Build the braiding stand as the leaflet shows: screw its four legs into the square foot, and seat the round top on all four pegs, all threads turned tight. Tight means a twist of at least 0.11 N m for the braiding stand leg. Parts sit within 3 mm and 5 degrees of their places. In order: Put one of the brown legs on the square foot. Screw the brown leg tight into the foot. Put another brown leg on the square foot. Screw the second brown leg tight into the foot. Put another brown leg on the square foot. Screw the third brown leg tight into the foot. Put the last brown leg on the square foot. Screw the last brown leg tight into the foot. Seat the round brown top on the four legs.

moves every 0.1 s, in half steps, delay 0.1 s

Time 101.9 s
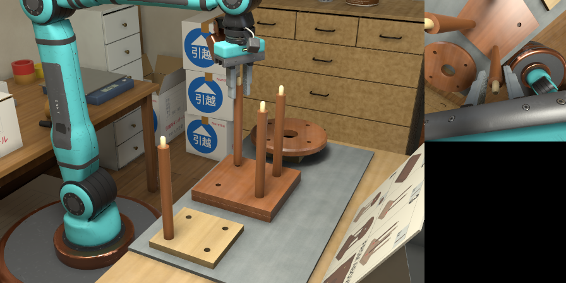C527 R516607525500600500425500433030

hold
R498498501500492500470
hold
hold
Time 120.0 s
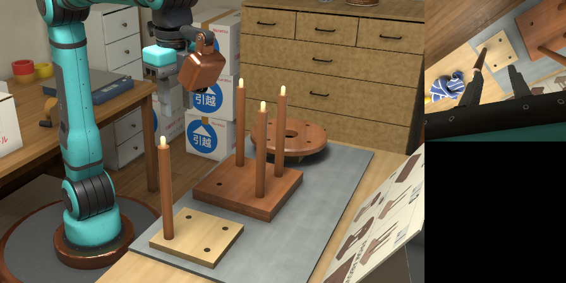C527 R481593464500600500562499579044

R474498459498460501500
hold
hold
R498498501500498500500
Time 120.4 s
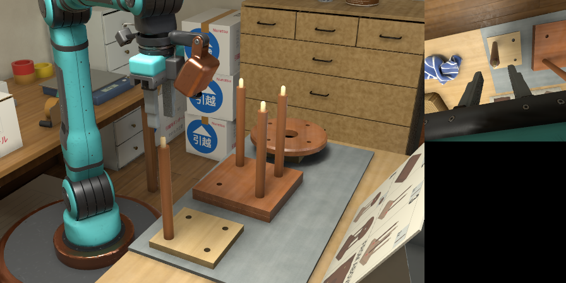C527 R477593457500600500542500591044

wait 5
R500498504
hold
hold
hold
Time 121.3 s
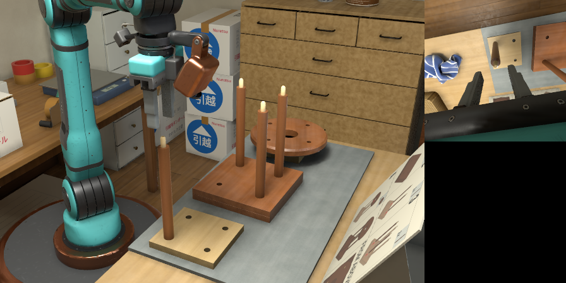C527 R477593457500600500542500591044

R501508502
R501522502
R501548502
R502568504
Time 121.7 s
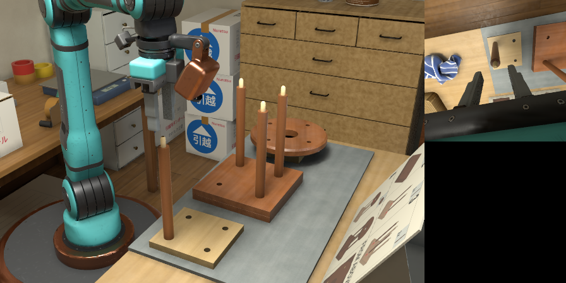C527 R478597457500600500542500591044

R500580504
R499580503
R499566503
R499550503
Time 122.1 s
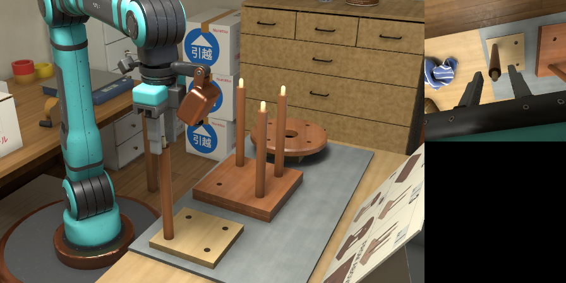C527 R478609457500600500542500591044

hold
R499512503
hold
R499500503500500500460
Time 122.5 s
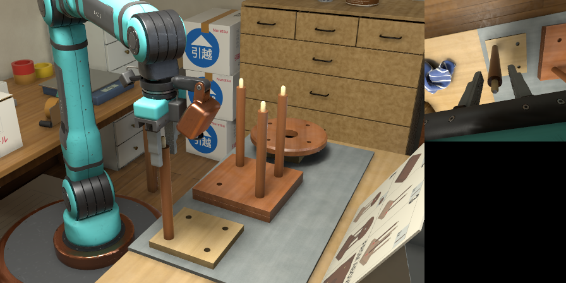C527 R478613457500600500542500591044

R499498503500500500460
R499498503500500500466
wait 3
R499488503
R499474503500494500500
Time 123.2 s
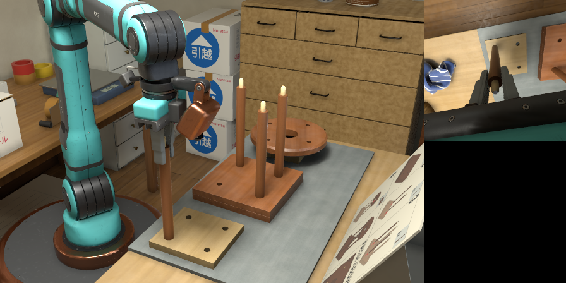C527 R478613457500600500542500591021

R499452503500476500500
R500434504500452500500
R505422511500420500500
R513424525500390500500
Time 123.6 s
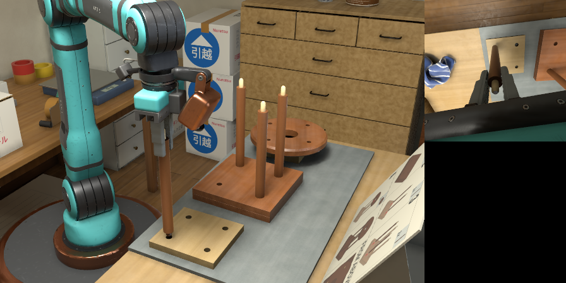C527 R478606457500600500528500596021

R527436547500368500500
R539454570500358500500
R551472593500352500500
R560486606500350500500
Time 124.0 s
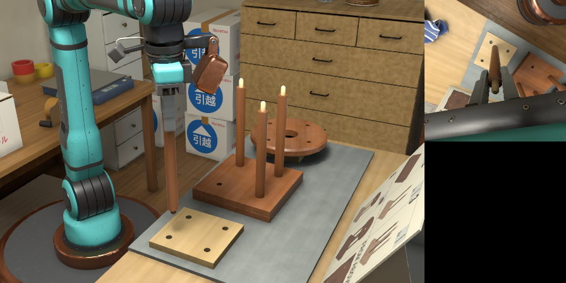C527 R482597465500600500459500591021

R565494616501350498500
R566498618501350499500
R567500620502350499500
R566502617503352501500
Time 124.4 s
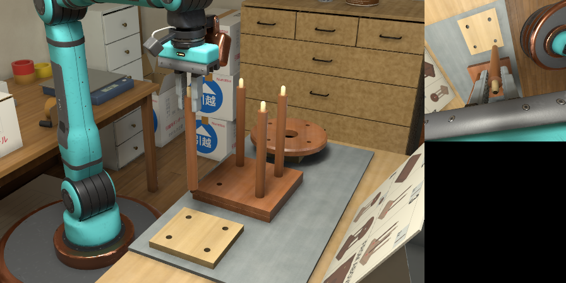C527 R492596482500600499405500533021

R558500608502356500500
R550500591502366500500
R539500570502392500500
R526500550500422500500
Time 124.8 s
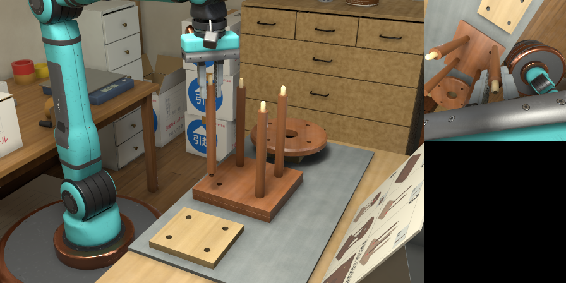C527 R501596498500600500409500457021

R515500531500454500500
R506498516
hold
hold
